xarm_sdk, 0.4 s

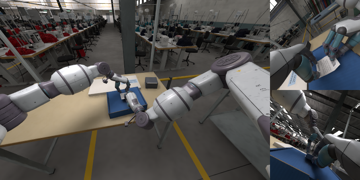R 715 -54 96, 77 20 -60, 60 6 80, 0, tips 22 49 152, 29 66 154, 6 65 153. L 807 -37 101, 6 -4 -100, -18 98 -5, 30, tips 21 -32 153, 30 -83 155, 6 -84 154. Base. Camera 221 -17 580, 76 -15 -63, -20 -98 0
right.set_servo_cartesian([714.5, -53.7, 96.1, 127.0, -4.0, 101.3])
right.set_gripper_position(0)
right.move_thumb(21.8, 49.1, 152.3)
right.move_index(29.3, 65.9, 153.8)
right.move_middle(6.0, 65.2, 153.2)
left.set_servo_cartesian([806.8, -36.8, 101.4, -177.2, 2.9, -169.5])
left.set_gripper_position(218)
left.move_thumb(21.4, -32.4, 153.1)
left.move_index(30.0, -83.1, 154.6)
left.move_middle(5.9, -83.5, 154.4)
base.move(0.0, 0.0, 0.0)

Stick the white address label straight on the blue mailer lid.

right.set_servo_cartesian([714.5, -53.7, 95.9, 127.0, -4.0, 101.3])
right.move_thumb(21.8, 55.9, 150.2)
right.move_index(29.1, 61.4, 151.8)
right.move_middle(6.2, 62.5, 151.8)
left.set_servo_cartesian([800.9, -41.8, 91.4, -176.5, 3.2, -169.4])
left.move_thumb(21.6, -32.4, 153.1)
left.move_index(30.0, -83.0, 154.9)
left.move_middle(5.5, -83.4, 154.4)
base.move(0.1, 0.0, 0.0)
